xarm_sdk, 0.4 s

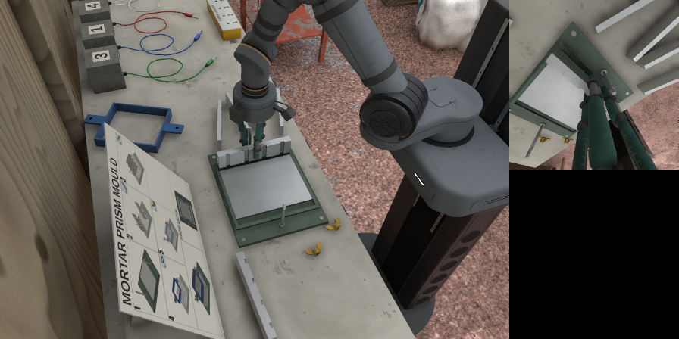R 420 -206 58, 0 0 -100, 0 -100 0, 28. Base. Camera 669 530 894, -21 -61 -77, -95 31 1
arm.set_servo_cartesian([420.4, -206.1, 57.7, 179.9, -0.2, -0.1])
arm.set_gripper_position(187)
base.move(0.0, 0.0, 0.0)

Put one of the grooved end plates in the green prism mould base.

arm.set_servo_cartesian([420.8, -204.6, 55.4, 179.9, -0.3, -0.2])
arm.set_gripper_position(117)
